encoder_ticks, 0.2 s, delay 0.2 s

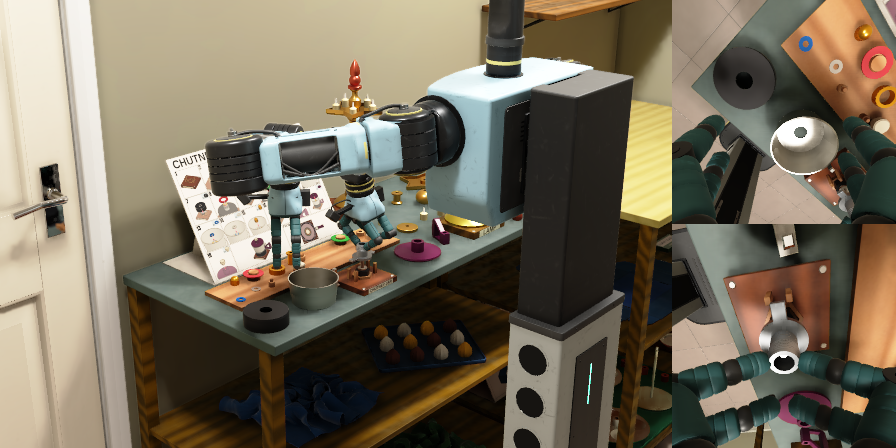R joints 72 14 -95 97 -108 94 -86, 378 -19 73, -3 -19 -98, 99 -15 0, 18, tips 19 -17 108, 19 17 109, -19 11 105, -19 -11 105. L joints 83 58 -96 120 -100 81 21, 403 200 129, 0 0 -100, 74 -68 0, 101, tips 18 59 131, 19 -59 131, -19 -59 131, -19 59 131. Torso joints 735. Base. Camera -919 1446 887, 64 -67 -36, -73 -69 -1
2865,2208,967,3154,814,3119,1065,18,19,-17,108,19,17,109,-19,11,105,-19,-11,105,2989,2708,958,3414,912,2975,2281,101,18,59,131,19,-59,131,-19,-59,131,-19,59,131,735,0,0,2048

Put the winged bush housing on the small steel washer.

2853,2204,955,3140,800,3102,1060,3,19,-12,106,19,9,105,-19,12,105,-19,-11,105,2989,2708,958,3414,912,2975,2281,102,18,59,131,19,-59,131,-19,-59,131,-19,59,131,735,0,0,2048
